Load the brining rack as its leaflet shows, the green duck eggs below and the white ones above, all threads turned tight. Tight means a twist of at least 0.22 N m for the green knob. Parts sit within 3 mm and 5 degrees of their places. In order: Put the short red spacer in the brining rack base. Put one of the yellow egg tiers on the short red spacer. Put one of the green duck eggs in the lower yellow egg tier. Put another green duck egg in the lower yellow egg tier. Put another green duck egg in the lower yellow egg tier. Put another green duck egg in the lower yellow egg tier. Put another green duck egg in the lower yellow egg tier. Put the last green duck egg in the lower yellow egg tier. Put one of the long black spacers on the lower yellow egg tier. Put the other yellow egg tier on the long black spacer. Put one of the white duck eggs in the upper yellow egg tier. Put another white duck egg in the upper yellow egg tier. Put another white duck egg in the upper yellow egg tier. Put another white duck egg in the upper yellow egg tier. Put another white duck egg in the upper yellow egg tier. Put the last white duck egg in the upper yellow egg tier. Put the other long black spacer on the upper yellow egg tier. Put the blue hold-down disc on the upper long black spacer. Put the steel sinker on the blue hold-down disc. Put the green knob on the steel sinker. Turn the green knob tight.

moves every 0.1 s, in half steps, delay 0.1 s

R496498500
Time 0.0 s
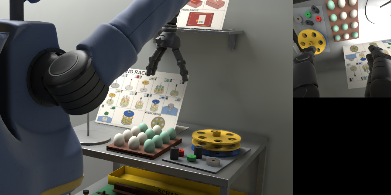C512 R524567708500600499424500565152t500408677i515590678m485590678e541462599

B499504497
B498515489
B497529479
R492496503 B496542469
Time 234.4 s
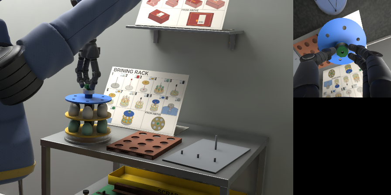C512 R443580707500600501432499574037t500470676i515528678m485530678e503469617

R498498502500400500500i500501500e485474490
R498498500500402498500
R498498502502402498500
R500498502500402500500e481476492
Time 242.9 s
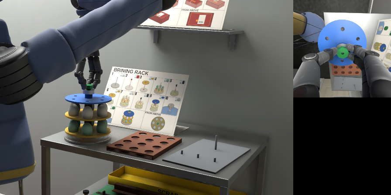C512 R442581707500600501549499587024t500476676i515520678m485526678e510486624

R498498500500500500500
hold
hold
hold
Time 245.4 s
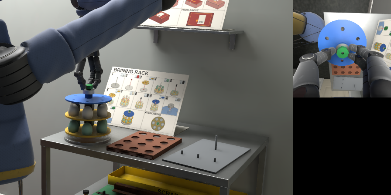C512 R442581707500600501549499587038t500469676i515529678m485530679e511486624

R498498498500448498500e478448483
R496496498500424500500
R498498498500412500500e493476487
R502498498500406500500
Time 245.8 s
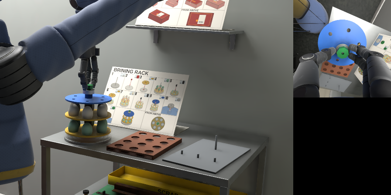C512 R441581707500600501511499599038t500469676i515529678m485530679e507479621

R500496500500404500500
R500498500500404500500e491480491
R498498500500406498500
R498498500500404498500t500504500i500495500m500494499
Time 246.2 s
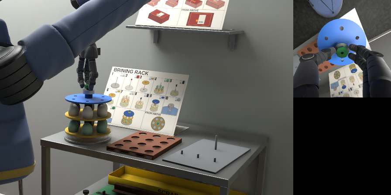C512 R443581707500600501444499583038t500469676i515529678m485530679e506474619

R498498500500404500500e489478491
R500498502500420500500t500504500m500494499
R498498500500456500500t500499500i500495500m500495500
Ri500495500m500496500
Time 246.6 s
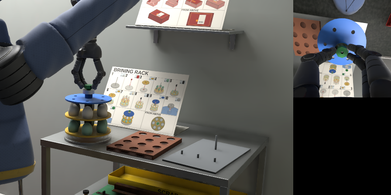C512 R443581706500600501407499536031t500472677i515525678m485525678e503468617

R498498502500498500500m500501500
Ri500495500
Rt500502500i500499500m500498500
R496498500500506500500t500508498i500495498m500493498
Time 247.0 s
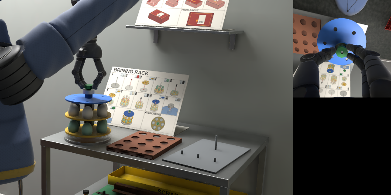C512 R443581706499600500406499534031t500470677i515521678m485525678e503468617

R496498500500518500500t500510497i500493497m500491498
R496498500500528500500t500511496i500492497m500491497e500502500
R496498502500532500500t500512496i500492497m500490497e488484497
R496498502500528498500t500513496i500491497m500488496e483476494
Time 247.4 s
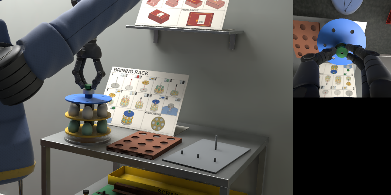C512 R442581706499600501412499547026t500473676i515519677m485523678e503469617

R498498502500516498500t500515496i500490497m500486496
R498498502500506500500t500516494i500489496m500485495
Rt500517494m500484495
hold
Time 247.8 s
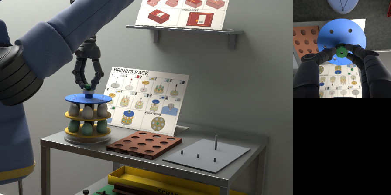C512 R442581706500600501417499555025t500473676i515518677m485523678e500466616

R498498502500506500500
R498498502500518500500
R498498502500530500500
R498498500500534500500
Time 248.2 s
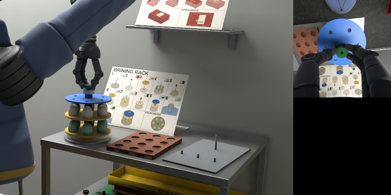C512 R442581706499600501421499562025t500473676i515518677m485523678e501466616

R498498500500530500500e504504502
hold
hold
hold
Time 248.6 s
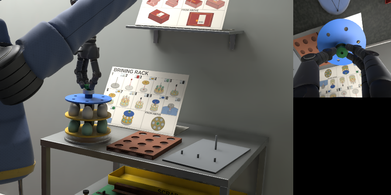C512 R442581706500600501432499573025t500473676i515518677m485523678e502467617

R498498500500516500500
R498498500500530500500
R498498500500534500500
R498498500498532500500e492494501
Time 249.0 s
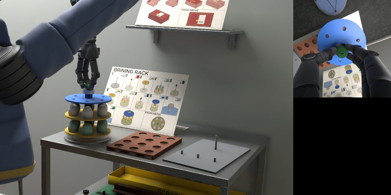C512 R442581706499600501442499581025t500473676i515518677m485523678e503468617

R498498500498522500500
R498496500500510498500
Rm500483493
hold
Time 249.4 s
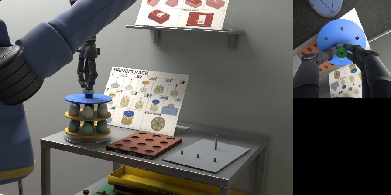C512 R442581707500600501452499588025t500474676i515518677m485524678e501467617

R498498500500504500500
R498498500500510500500
R498496500500518500500
R498496500498522500500
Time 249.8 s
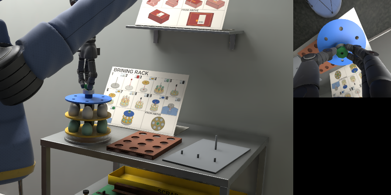C512 R442581707500600501456499590025t500474676i515517677m485524678e502467617

R498498500498522500500
R498498500500514500500
hold
hold
